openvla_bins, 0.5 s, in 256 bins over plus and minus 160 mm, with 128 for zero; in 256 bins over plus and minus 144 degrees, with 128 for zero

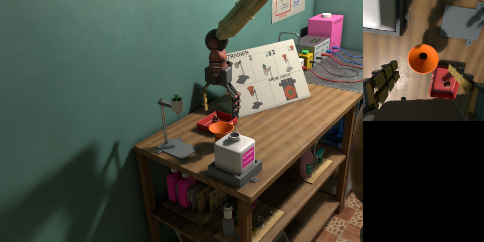R 149 -38 1416, 9 89 44, -83 -17 52, 117. Base. Camera 761, -9 -89 -45

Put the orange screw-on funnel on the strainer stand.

132 149 139 128 124 126 226 128 128 128
